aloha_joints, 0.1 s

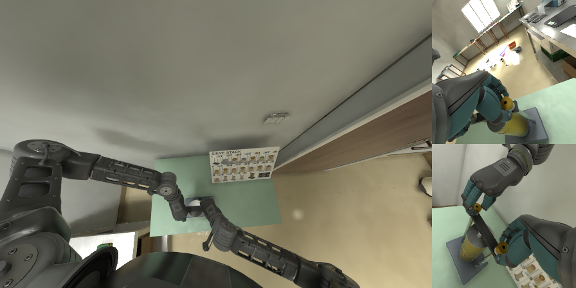R joints 3 32 -81 121 -15 -61 40, 168 43 1065, -1 0 -100, 67 74 -1, 29, tips 16 25 124, 24 69 126, 5 69 125, -10 43 56. L joints 55 58 -117 124 78 -48 -86, 130 169 1066, 1 -1 -100, 84 54 0, 30, tips 15 -25 124, 25 -70 126, 6 -69 126, -11 -43 56. Torso joints 708. Base. Head 14 69. Camera 214 14 1846, 35 9 -93, 25 -97 0
[0.954, 1.005, -2.046, 2.171, 1.369, -0.844, -1.502, 0.31, 0.015, -0.025, 0.124, 0.025, -0.070, 0.126, 0.006, -0.069, 0.126, -0.011, -0.043, 0.056, 0.051, 0.550, -1.413, 2.114, -0.259, -1.059, 0.706, 0.30, 0.016, 0.025, 0.124, 0.024, 0.069, 0.126, 0.005, 0.069, 0.125, -0.010, 0.043, 0.056, 0.708, 0.000, 0.000, 0.000, 0.248, 1.200]

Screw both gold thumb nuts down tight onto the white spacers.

[0.845, 1.157, -2.002, 2.222, 1.220, -0.592, -1.167, 0.35, 0.016, -0.023, 0.124, 0.025, -0.072, 0.126, 0.006, -0.071, 0.126, -0.011, -0.043, 0.056, 0.322, 0.609, -1.549, 2.103, 0.154, -0.881, 0.323, 0.33, 0.016, 0.024, 0.124, 0.024, 0.070, 0.126, 0.005, 0.071, 0.125, -0.010, 0.042, 0.056, 0.709, 0.000, 0.000, 0.000, 0.248, 1.200]
